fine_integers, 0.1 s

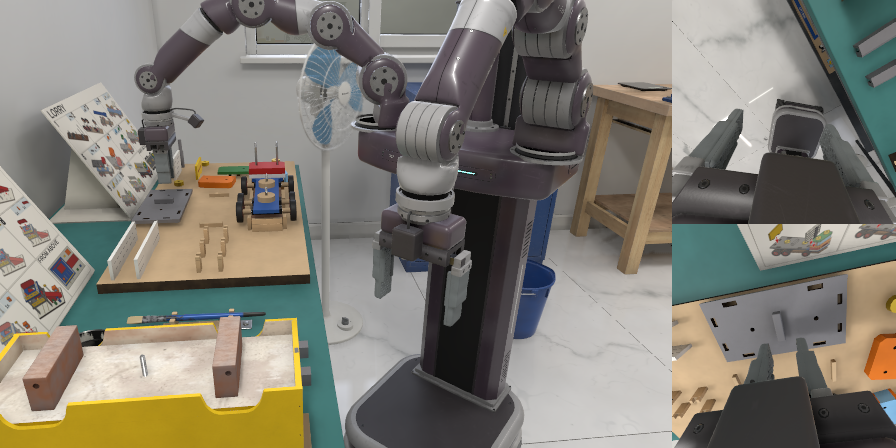R 387 -569 105, 0 1 -100, -71 -70 0, 30. L 524 184 125, 0 0 -100, 0 -100 0, 94. Base. Camera 1049 458 483, -72 -57 -40, -62 79 1
38714,-56857,10467,-28931,12093,120,2994,52399,18368,12452,-31407,1,20,9400,0,0,0

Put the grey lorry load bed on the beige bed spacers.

39966,-57283,8040,-28959,12102,-64,2994,52391,18361,12454,-31416,0,16,9400,2,-6,5
